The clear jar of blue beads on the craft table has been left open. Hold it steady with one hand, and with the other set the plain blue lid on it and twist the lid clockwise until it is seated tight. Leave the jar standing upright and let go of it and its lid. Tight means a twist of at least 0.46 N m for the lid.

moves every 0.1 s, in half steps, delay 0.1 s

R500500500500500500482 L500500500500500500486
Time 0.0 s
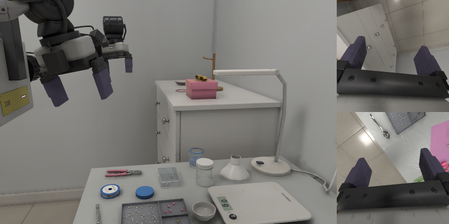C514 R456525374522596515596482479094e382492318 L447524499507599486406511532094e414501578

R497510495496486497500 L513508495502514495500
R491524487490466494500 L532520488503536485500
R484542479486442491500 L550532474507560474500
R481556472480422488500 L559542465512580467500
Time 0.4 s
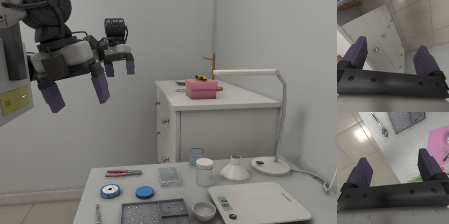C514 R454530371522596514597477504080e381501315 L453528496514598486418519554081e417504576

R480566470475410486500 L558546459518590461500
R480570474475406486500e511676499 L551546455524594460500e525518469
R484574481476406488500 L539544453531594459500e523506466
R487578484474406489500 L531542450536592461500
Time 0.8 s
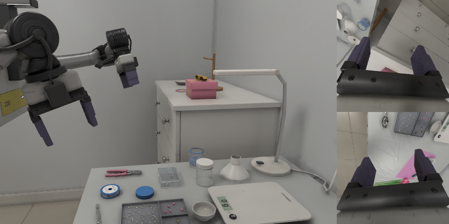C514 R451545366523597513569475567076e382535314 L464537487532594487477521595080e423508569

R494576492473406487500e479556507 L523542450541590461500
R499576503474406489500e478520500 L519542450544588464500
R509572518474404489500e491490496 L516540449550586465500
R518566531474406489500e510476497 L515538451554584465500
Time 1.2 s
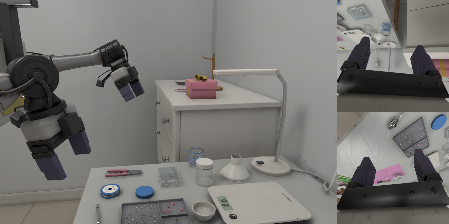C514 R450561367523597510507488599076e378542315 L468546476549587490542487590080e427508560

R523552535477416490500e523462497 L513534460551574469500
R522536534482432491500e530464500 L511526469542558476500
R519526528484442495500 L510524477537548481500
R521524532484442495500 L510524477540546482500
